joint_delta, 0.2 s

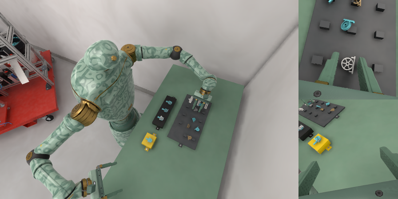R joints -51 55 72 123 144 -77 154, 350 -424 171, 58 60 -55, 69 -72 -5, 110. L joints 98 30 -108 57 -66 78 -107, 611 160 35, -8 -58 -81, -99 13 1, 34. Torso joints 276. Base. Camera 565 -361 916, -29 45 -85, 91 42 -8

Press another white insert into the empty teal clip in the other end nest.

L498503501505500493508466 B500500500
